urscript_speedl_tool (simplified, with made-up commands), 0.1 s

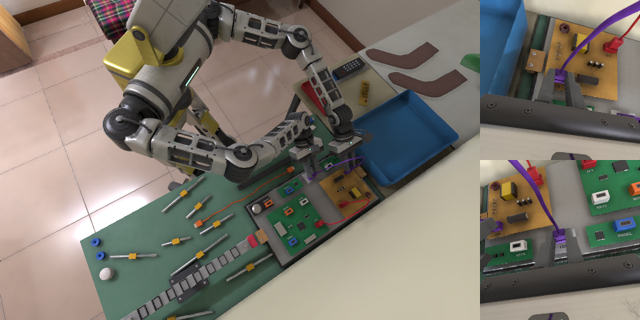R 294 797 266, 38 68 -63, -86 0 -51, 18. L 437 796 291, 38 68 -63, -86 0 -52, 18. Base. Camera 1631, 3 93 36, 100 -3 0

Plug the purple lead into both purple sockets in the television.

right: speedl(in_tool([-0.004, -0.001, -0.006, -0.02, -0.04, -0.01]), a=5)
right: rq_move(179)
left: speedl(in_tool([0.001, 0.000, 0.000, 0.00, -0.06, 0.00]), a=5)
left: rq_move(191)
set_base([0.000, 0.000, 0.00])
